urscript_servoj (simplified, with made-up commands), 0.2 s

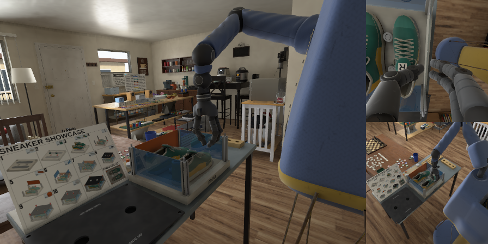R joints 115 25 -120 133 -62 8 9, 512 -76 192, -7 -2 -100, -99 -7 7, 12, tips 0 -18 176, 15 16 178, -15 16 178. Torso joints 741. Base. Camera 54 610 476, 64 -74 -23, -76 -65 -4
servoj([2.0087, 0.4423, -2.0885, 2.3266, -1.0816, 0.1478, 0.1539])
rq_move(236)
set_thumb([0.000, -0.018, 0.176])
set_index([0.015, 0.016, 0.178])
set_middle([-0.015, 0.016, 0.178])
set_torso([0.741])
set_base([0.000, 0.000, 0.0000])

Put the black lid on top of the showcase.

servoj([2.0349, 0.4169, -2.0725, 2.3168, -1.0775, 0.1857, 0.1309])
rq_move(216)
set_thumb([0.000, -0.027, 0.176])
set_index([0.015, 0.025, 0.178])
set_middle([-0.015, 0.026, 0.178])
set_base([0.000, 0.000, 0.0001])
